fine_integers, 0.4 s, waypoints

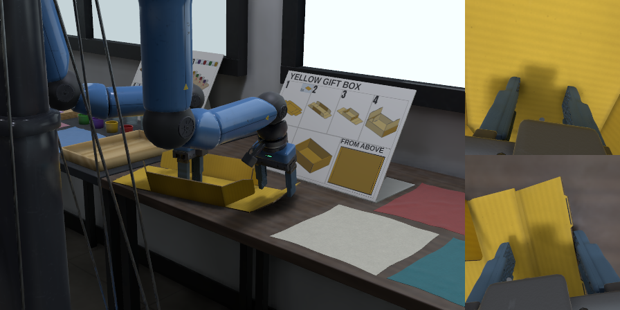R 452 -217 42, 31 9 -95, 8 -99 -6, 69. L 413 27 15, 0 0 -100, -99 -12 0, 50. Base. Camera -770 -973 553, 77 56 -29, 59 -81 1
45188,-21680,4155,-30258,-1090,-4858,6888,41251,2651,1484,-23463,20861,19,5030,0,0,0

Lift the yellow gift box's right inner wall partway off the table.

45078,-21567,5275,-29980,-1286,-4679,6663,41183,2597,765,-23506,20926,-3,5040,-4,19,8
